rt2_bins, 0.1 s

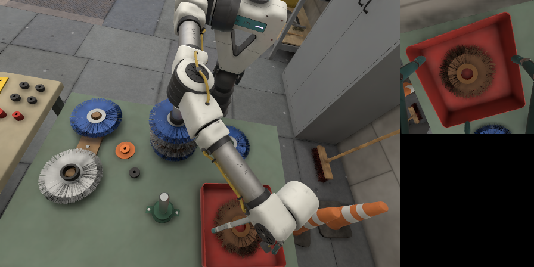R 627 178 77, 0 0 -100, -56 -83 0, 175, tips 0 -115 188, 102 59 185, -102 59 185. Base. Camera 785 -73 782, -54 3 -84, -22 96 17

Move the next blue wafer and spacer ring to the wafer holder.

0 118 116 137 128 128 128 0 128 128 128 128 127 128 129 127 128 128 128 128
